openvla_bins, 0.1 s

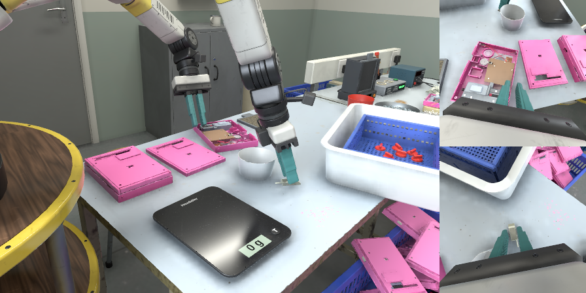R 163 64 795, 31 84 44, 16 42 -90, 24. L -63 -74 1037, 20 97 -14, -92 14 -36, 17. Camera 410, 3 -91 -41

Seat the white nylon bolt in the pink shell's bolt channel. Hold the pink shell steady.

127 130 129 128 128 128 56 129 132 129 128 128 128 39
